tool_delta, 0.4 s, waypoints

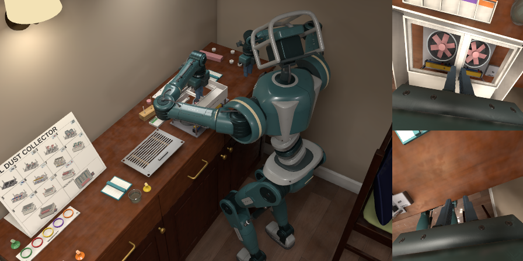R 226 1267 1733, 0 100 0, 69 0 72, 25. L -28 1220 1500, 0 100 0, 61 0 79, 10. Base. Camera 1359, -2 70 72, 100 4 0

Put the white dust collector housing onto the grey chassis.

R500500500 L500500534500500500490 B500500500
